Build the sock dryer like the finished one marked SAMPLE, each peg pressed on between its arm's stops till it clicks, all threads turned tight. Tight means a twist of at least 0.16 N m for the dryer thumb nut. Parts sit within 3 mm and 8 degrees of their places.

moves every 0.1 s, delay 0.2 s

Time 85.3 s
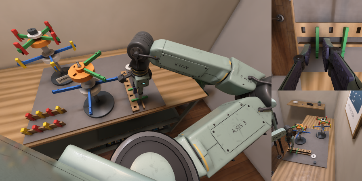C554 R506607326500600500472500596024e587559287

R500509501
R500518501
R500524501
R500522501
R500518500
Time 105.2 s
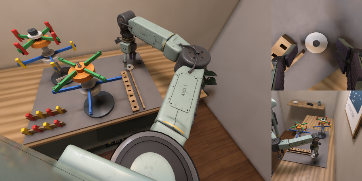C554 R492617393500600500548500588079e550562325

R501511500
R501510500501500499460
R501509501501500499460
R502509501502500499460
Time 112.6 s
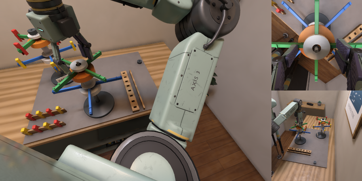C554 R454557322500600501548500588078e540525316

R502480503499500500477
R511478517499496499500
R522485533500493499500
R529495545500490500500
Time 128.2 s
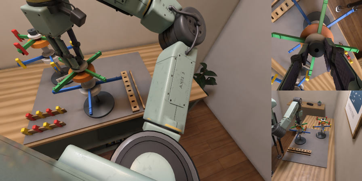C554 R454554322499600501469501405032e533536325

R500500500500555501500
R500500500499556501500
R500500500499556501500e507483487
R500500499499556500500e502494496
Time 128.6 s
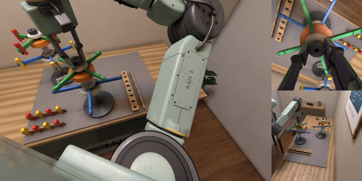C554 R453554322499600501416500446031e538526317

R500500499500557500500e500500500
R500500499500556501500e500499499
R499500499500557501500e501498498
R499500499499556501500e500500500
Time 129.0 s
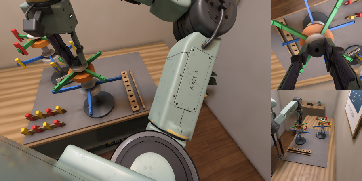C554 R454554322500600501401499513031e538524316

R499500500499556501500e499504503
R499500500499556501500e499504503
R499500500499556501500e500500500
R499500500499557501500e501498499
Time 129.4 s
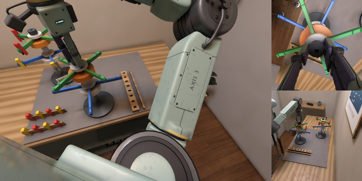C554 R454554322499600501448499585031e538525316

R499500500500557501500e500500500
R499500500500556501500e500501501
R499500500500556501500e500499499
R499500500499557501500e500501501
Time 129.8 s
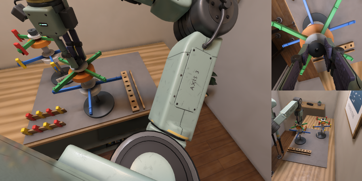C554 R454554322499600501515499599031e539524316

R499500500499556501500e499502501
R499500500499557501500e499503502
R499500500500557501500e500501501
R499500500500556501500e500498499
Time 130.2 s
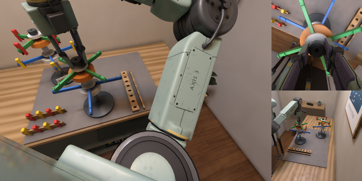C554 R454554322499600501581500559031e539524316

R499501500499557501500e501497498
R499501500499557501500e500500500
R500501500499557501500e499504503
R500501500500557500500e500500499
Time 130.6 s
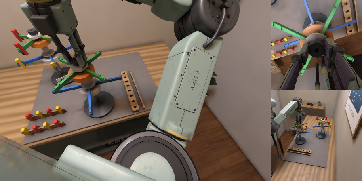C554 R454554322499600501599501483031e539524316

R499501500499556500500e501496496
R499501500499552501500e503488490
R500500500500534501500
R500500500500514500500
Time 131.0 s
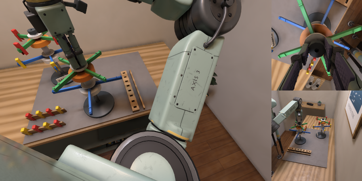C554 R454554322499600501557501418031e539523315

R500500500500503500500
hold
hold
R500500500500499500512
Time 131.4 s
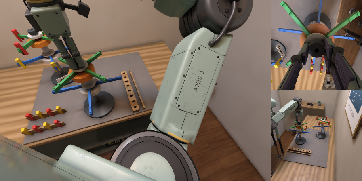C554 R454554322499600501538501408031e540520312

hold
R500500500500499500500
R500500500500495500500
R500500500500477500500e496514512
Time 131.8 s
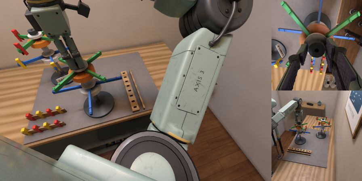C554 R454554322499600501539501408042e540520312

R500500500501457500500
R500501500501447499500e489529524
R500500500501444499500
R500500500500444499500e491518514
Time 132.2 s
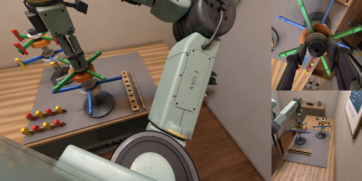C554 R454554322499600501572502431043e539525316

R500501500500444499500e497506504
R500500500501444499500e499501501
R500500500501443500500e500501501
R500500500500443500500e502499499
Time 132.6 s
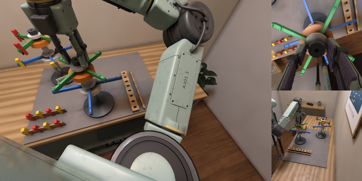C554 R454554322499600501599501513043e535533323

R500500500500443499500e501498498
R500500500501444499500e499500500
R500500500501443500500e499503502
R500500500500443500500e501500500
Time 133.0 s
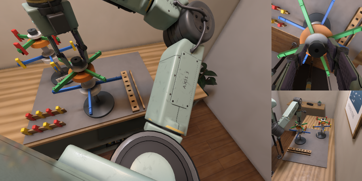C554 R454554322499600501568500573043e535533322

R500500500500443499500e501498499
R500500500501443499500e500500500
R500500500501444500500e499502501
R500500500500443500500e500500500
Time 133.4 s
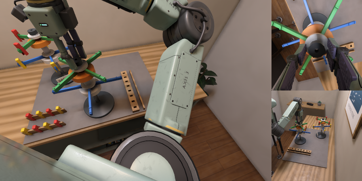C554 R454554322499600501495499600043e535533323

R500500500500443499500e501498499
R500500500501442499500e500500500
R500500500501443500500e499502501
R500500500500443500500e500500500
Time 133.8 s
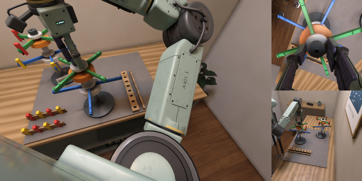C554 R454554322499600501426499567043e535533323

R500500500500444499500e501498499
R500500500501442499500e500500500
R500500500501443500500e499501501
R500500500501443500500e500500500
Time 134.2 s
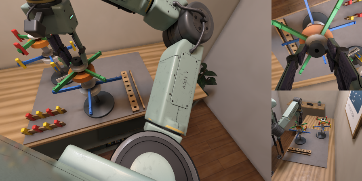C554 R454554322499600501400499493043e535533323

R500500500500444499500e501498499
R500500500501444499500e496504503
R500500500501447499500e494511507
R500500500500466500500
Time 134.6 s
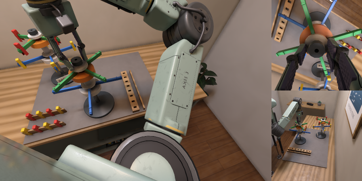C554 R454554322499600501436500423043e535533323

R500500500500487500500
hold
R500500500500500500500
hold
